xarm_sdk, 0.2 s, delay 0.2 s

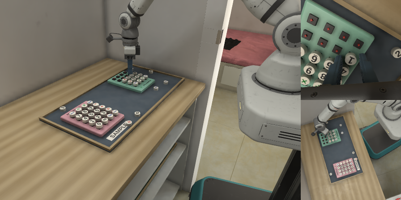R 631 -170 48, -1 0 -100, 36 -93 0, 29. Base. Camera 278 765 482, 22 -83 -51, -96 -28 4
arm.set_servo_cartesian([631.3, -170.1, 47.6, -179.8, 0.5, 21.0])
arm.set_gripper_position(222)
base.move(0.0, 0.0, 0.0)

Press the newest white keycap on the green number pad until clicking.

arm.set_servo_cartesian([632.0, -170.0, 60.8, -179.8, 0.4, 21.1])
